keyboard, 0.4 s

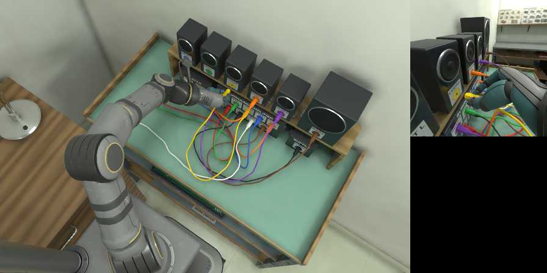R 64 884 501, 46 69 56, 80 -5 -60, 2, tips 13 28 105, 13 49 106, 6 38 54. Base. Camera 1062, 0 92 38, 100 0 0

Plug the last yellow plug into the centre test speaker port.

> w3 x2
